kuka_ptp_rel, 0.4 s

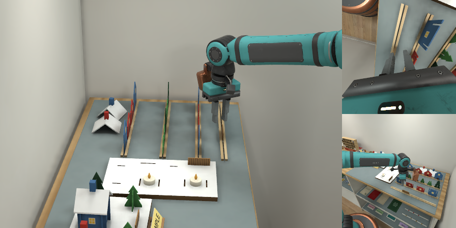R joints 52 -4 108 0 76 24, 395 -433 100, 0 0 -100, 97 23 0, 24. Base. Camera 916 1109 893, -21 -88 -44, -98 22 2

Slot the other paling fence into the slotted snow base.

PTP_REL {A1 2.79, A2 1.10, A3 0.67, A4 0.28, A5 -1.98, A6 12.71}
